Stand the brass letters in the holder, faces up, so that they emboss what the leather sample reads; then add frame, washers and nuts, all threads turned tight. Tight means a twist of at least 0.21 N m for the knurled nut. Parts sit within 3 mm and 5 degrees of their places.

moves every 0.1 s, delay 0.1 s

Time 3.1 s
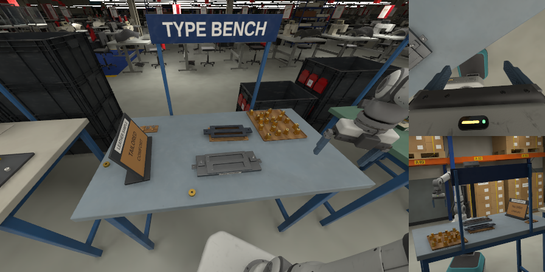C541 R607587324500600500592500460110e549515252 E523542

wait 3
Re501496501
Re501492501
R500501500e501490501
Re501490502
Re501488502
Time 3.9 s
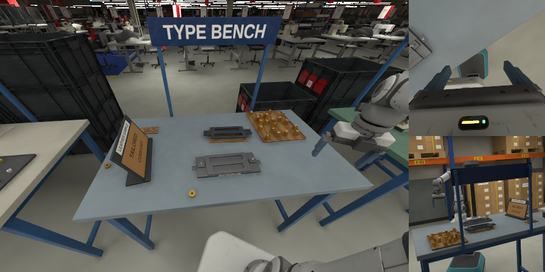C541 R607590324500600500592500460110e549515253 E523542

Re502486502
Re502484503
Re503483503
Re503482504
Re504481504
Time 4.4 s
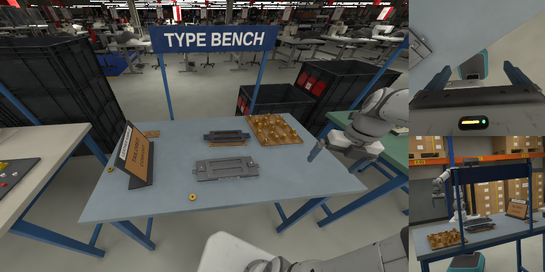C541 R607599324500600500592500460110e550516254 E523542

Re504480505
Re505479506
Re505479506
Re505479506
Re506480507
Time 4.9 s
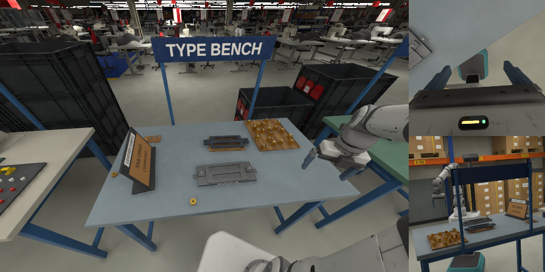C541 R607610324500600500592500460110e552516257 E523542

Re506480507
Re506480508
Re506480508
Re507480509
Re507480509
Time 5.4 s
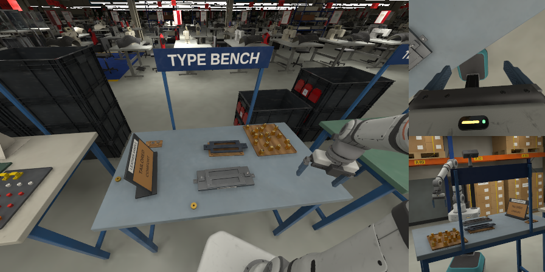C541 R607621324500600500592500460110e555517261 E523542

Re508480509
Re508481510
Re508481510
Re508482510
R500499500e508483510
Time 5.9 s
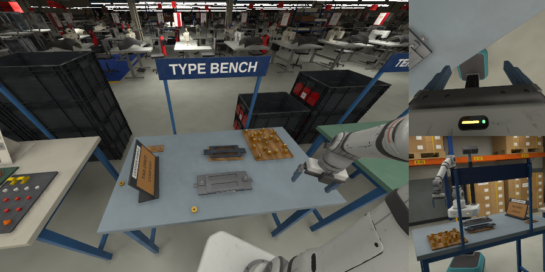C541 R607633324500600500592500460110e560518266 E523542

Re507485509
Re506488507
Re505491506
R500499500e504493505
Re503494503
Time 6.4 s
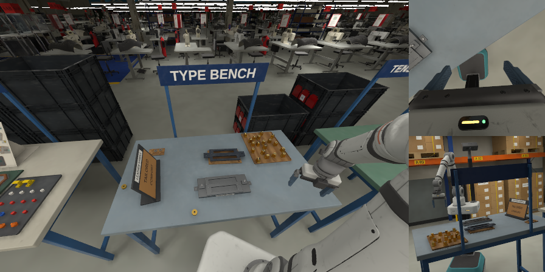C541 R607641324500600500592500460110e564519271 E523542

hold
hold
hold
hold
R500500507500498500460
R499501516500496500460
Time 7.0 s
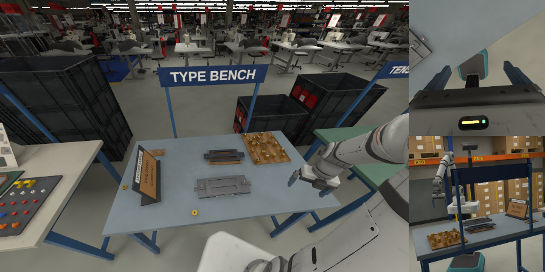C541 R607642324500600500592500460110e564519271 E523542

R498504530500493500460
R498506543500489500460
R498508553500487500460
R497509558500486500460
R497509559500485500460
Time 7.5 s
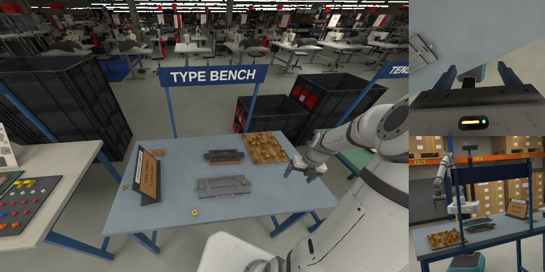C541 R607645344500600500597500477077e569526287 E523542

R497508559501485500460
R497508559501485500500
R497509560501485500500
R497509560501485500500
R497509559500485500500
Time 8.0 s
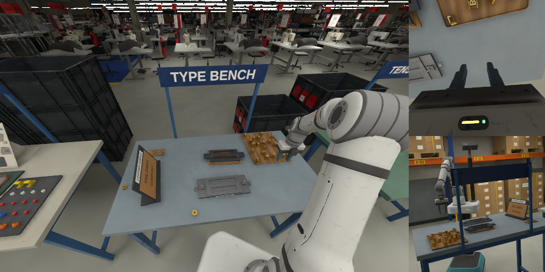C541 R605649372500600499600500502037e572536304 E523542

R497508558500486500500
R497509557501486500500
R498510549501488500500
R498510538501490500500
R499511522
